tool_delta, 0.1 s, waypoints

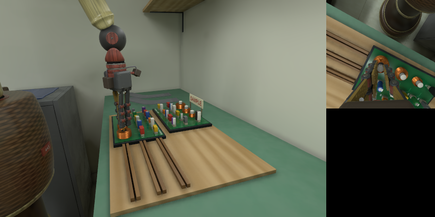R -156 236 595, 0 100 0, -73 0 69, 15. Camera 325, -1 31 95, 100 4 0

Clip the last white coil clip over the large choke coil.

R499500509500501500485
